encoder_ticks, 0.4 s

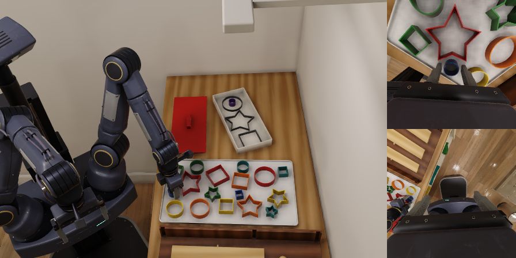R joints 92 -49 94 77 29 98 8, 377 7 311, 0 0 -100, 0 -100 0, 110. L joints 42 0 10 140 -32 33 80, 231 338 27, 0 0 -100, 100 -6 0, 48. Torso joints 503. Base. Camera 1091 2 1358, -60 31 -74, 53 84 -8
3098,1488,3122,2926,2381,3167,2139,110,2530,2047,2159,3640,1686,2424,2958,48,503,0,0,2048

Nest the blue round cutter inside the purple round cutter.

3098,1488,3122,2926,2381,3167,2139,110,2529,2047,2160,3639,1688,2426,2958,32,503,0,0,2048
